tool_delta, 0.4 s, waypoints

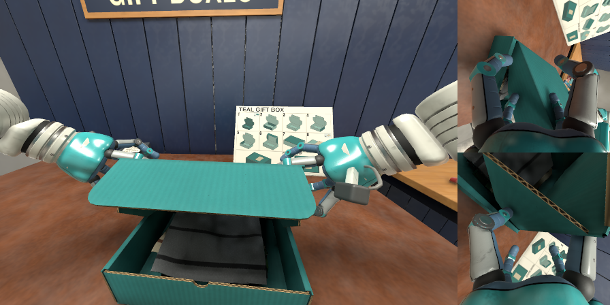R 116 161 249, -58 65 50, 6 -58 82, 86, tips 0 -50 123, 50 0 123, 0 50 123, -49 0 123. L -172 163 276, 66 64 40, 6 -57 82, 85, tips 0 49 123, 50 0 123, 0 -49 123, -50 0 123. Base. Head 0 22. Camera 331, 0 37 93, 100 0 0

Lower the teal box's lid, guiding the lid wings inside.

R499496501496500497501t500500500i499500500m500500500r499500500 L501495501496499503501i500500500m500500500r502500500 B499500500
